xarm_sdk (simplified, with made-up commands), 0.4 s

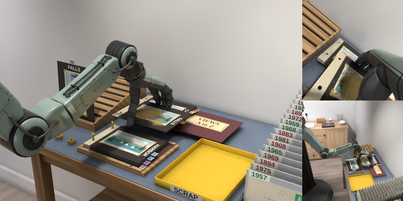R 576 422 62, 3 -1 -100, 70 71 1, 115, tips 19 -26 140, 28 138 142, 5 138 143, -16 138 138. Base. Camera 394 -822 666, 14 90 -41, 99 -17 -2
arm.set_servo_cartesian([576.4, 422.3, 61.7, 179.4, 1.6, 135.6])
arm.set_gripper_position(850)
arm.move_thumb(18.5, -26.5, 139.7)
arm.move_index(27.6, 137.9, 141.7)
arm.move_middle(5.2, 138.4, 143.0)
arm.move_ring(-16.1, 137.5, 138.1)
base.move(0.0, 0.0, 0.0)

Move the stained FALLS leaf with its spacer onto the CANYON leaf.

arm.set_servo_cartesian([634.7, 482.3, 49.0, 178.3, 2.6, 135.5])
arm.move_thumb(16.7, -23.2, 140.7)
arm.move_index(27.5, 128.1, 145.5)
arm.move_middle(5.2, 134.4, 144.0)
arm.move_ring(-16.1, 135.9, 138.7)
base.move(-0.1, 0.0, 0.0)
